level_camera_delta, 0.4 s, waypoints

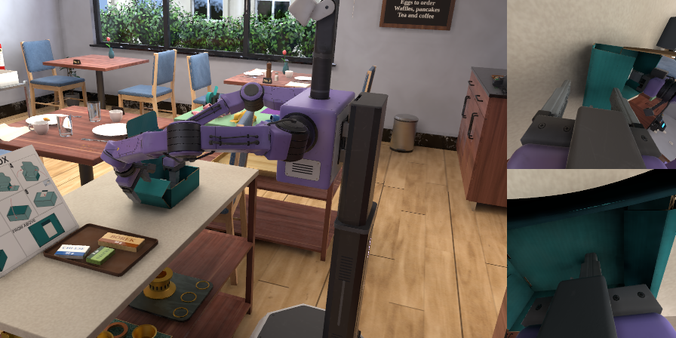R -290 707 1619, -2 100 -5, 33 5 94, 0. L -368 634 1412, 19 81 56, 27 -59 76, 76. Base. Camera 722, 1 36 93, 100 -3 0

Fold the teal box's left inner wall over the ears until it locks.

R500506500500500500500 L510499527497500501491 B500500500
